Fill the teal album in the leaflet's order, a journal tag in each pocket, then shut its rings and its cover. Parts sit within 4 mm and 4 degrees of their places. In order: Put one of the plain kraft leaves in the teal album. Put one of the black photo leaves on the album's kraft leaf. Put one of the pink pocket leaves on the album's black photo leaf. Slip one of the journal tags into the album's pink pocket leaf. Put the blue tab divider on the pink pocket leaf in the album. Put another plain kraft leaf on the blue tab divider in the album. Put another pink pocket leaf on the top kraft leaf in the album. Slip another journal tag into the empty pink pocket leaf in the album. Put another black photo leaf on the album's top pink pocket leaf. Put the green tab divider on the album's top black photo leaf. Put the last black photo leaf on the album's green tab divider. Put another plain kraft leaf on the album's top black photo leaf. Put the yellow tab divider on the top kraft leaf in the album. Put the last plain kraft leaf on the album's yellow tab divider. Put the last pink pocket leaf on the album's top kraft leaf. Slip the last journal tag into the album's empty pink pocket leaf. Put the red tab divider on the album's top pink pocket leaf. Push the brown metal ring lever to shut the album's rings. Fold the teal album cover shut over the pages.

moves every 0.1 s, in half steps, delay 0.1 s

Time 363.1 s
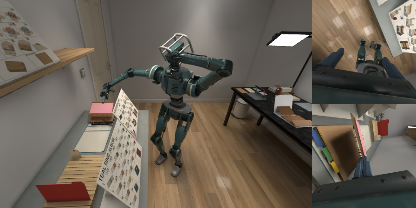C529 R378672547505537407503407463000e437620627 L533599473499600500424499565110e605557457

hold
hold
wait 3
R499498497
hold
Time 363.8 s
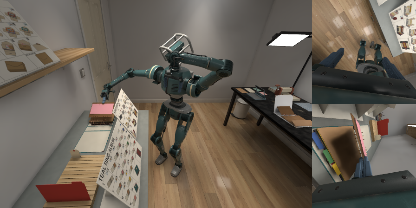C529 R378672546505537407502407463000e437620628 L533599473499600500424499565110e605557457

hold
hold
R500506500
R501510498
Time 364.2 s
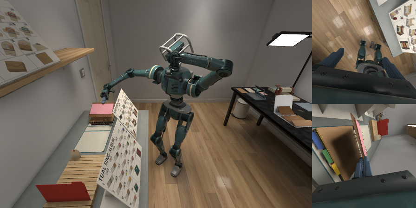C529 R378672546505537407502407463000e437620627 L533599473499600500424499565110e605557457

R500516496497500501500
R498520495
R500522496
R500520496
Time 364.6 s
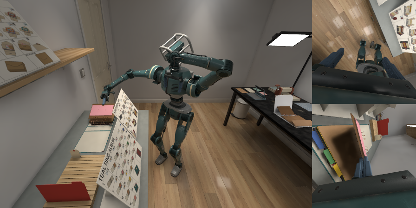C529 R378676545505536407503407464000e437622626 L533599473499600500424499565110e605557457

R499520497
R499520497
R501518498
R500514500
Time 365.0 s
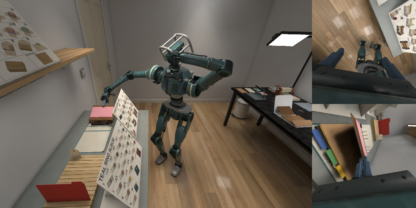C529 R378680544505536407503407464000e436625624 L533599473499600500424499565110e605557457

hold
hold
hold
R500500500500500500512
hold
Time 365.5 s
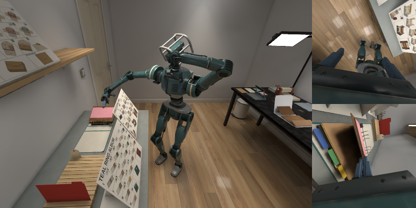C529 R378681544505536407503407464000e436625623 L533599473499600500424499565110e605557457

hold
hold
R501506503503500499500
R501512503504500500500
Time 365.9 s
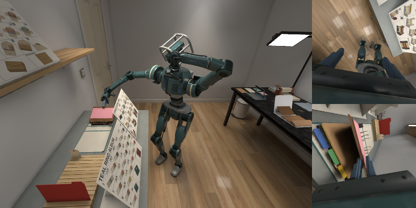C529 R378681544505536407503407464012e436625623 L533599473499600500424499565110e605557457

R499522506509500500500
R499534511512500500500
R499536518511500501500
R501528528509500500500
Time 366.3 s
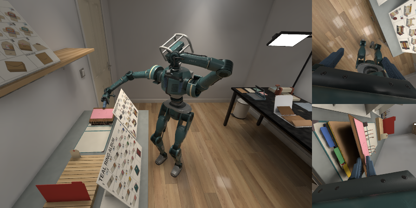C529 R378687546505543410502409458012e436627622 L533599473499600500424499565110e605557457

R499508536506500501500
R497486539
R499462531
R499440522501502498500
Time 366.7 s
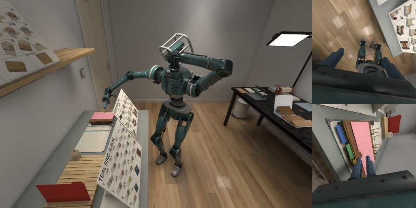C529 R378687554504546411503411454012e437623626 L533599474499600500424499565110e605557457

R497436514502508492500
R491446513502514483500
R485468515506524472500
R479490518509534459500
